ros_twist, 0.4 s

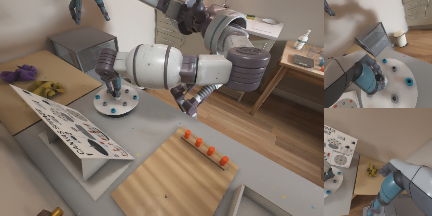R 748 -105 1159, 0 0 -100, 100 0 0, 119, tips 21 -14 152, 30 130 154, 6 130 155. L 765 172 903, 0 0 -100, -5 100 0, 24, tips 28 -36 153, 34 -82 155, 7 -78 153. Camera 861 782 1405, -37 -58 -72, -87 48 6

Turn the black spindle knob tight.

right_twist: {linear: {x: 0.000, y: 0.000, z: 0.000}, angular: {x: 0.00, y: 0.00, z: 0.00}}
right_gripper: {position: 0.119}
right_thumb: {thumb_x: 0.000, thumb_y: 0.000, thumb_z: 0.000}
right_index: {index_x: 0.000, index_y: 0.000, index_z: 0.000}
right_middle: {middle_x: 0.000, middle_y: 0.000, middle_z: 0.000}
left_twist: {linear: {x: -0.016, y: 0.026, z: 0.079}, angular: {x: -0.01, y: 0.00, z: 0.08}}
left_gripper: {position: 0.035}
left_thumb: {thumb_x: -0.010, thumb_y: 0.011, thumb_z: 0.000}
left_index: {index_x: 0.000, index_y: -0.012, index_z: 0.000}
left_middle: {middle_x: 0.003, middle_y: -0.022, middle_z: 0.003}
